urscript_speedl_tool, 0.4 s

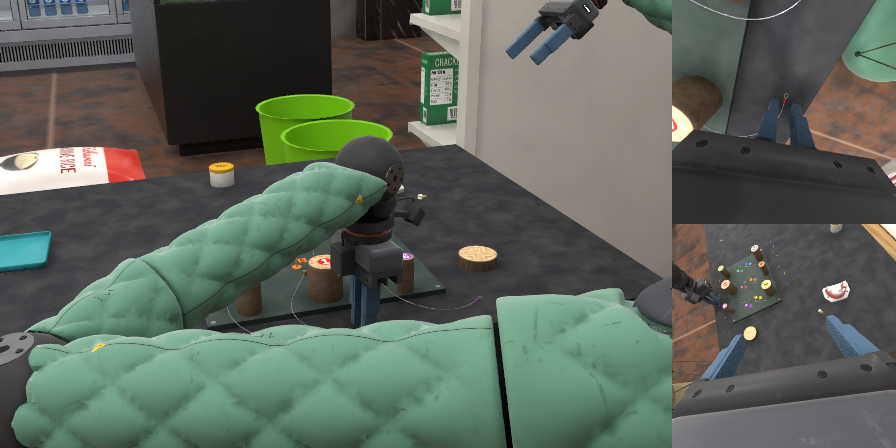R 318 268 1391, -73 66 -17, -13 11 98, 110. L 27 536 959, -4 100 -1, 45 0 -89, 16. Camera 555, -1 38 92, 100 2 0

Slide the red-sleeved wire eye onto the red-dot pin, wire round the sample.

speedl(in_tool([0.000, 0.000, -0.001, 0.00, 0.00, 0.00]), a=5) # right
rq_move(0) # right
speedl(in_tool([-0.001, -0.001, 0.019, 0.00, 0.00, -0.01]), a=5) # left
rq_move(217) # left
